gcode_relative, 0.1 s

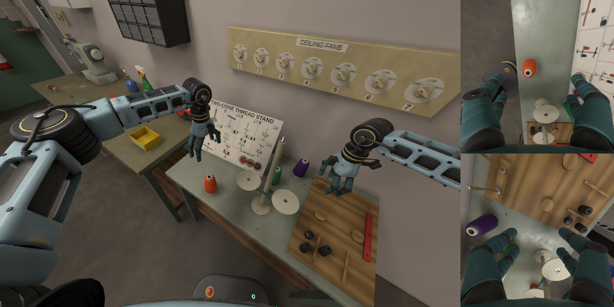R 459 -325 201, -2 1 -100, -100 8 2, 63, tips 19 -38 131, 19 41 132, -19 41 132, -19 -38 131. L 552 135 248, -1 0 -100, 86 -50 -1, 103, tips 19 60 131, 19 -59 131, -19 -59 132, -19 59 131. Base. Camera 134 5 675, 68 6 -74, 8 -100 0

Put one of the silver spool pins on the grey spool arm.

T1 G91 G1 X18.0 Y-13.3 Z-2.6 A0.1 B-0.1 C6.0 S43.7
T1 M100 (thumb) 0.0 3.7 0.0
T1 M100 (index) 0.0 -3.6 0.0
T1 M100 (middle) 0.0 -3.2 0.0
T1 M100 (ring) 0.0 3.4 0.0
T2 G91 G1 X0.0 Y0.0 Z0.0 A0.0 B0.0 C0.0 S102.3
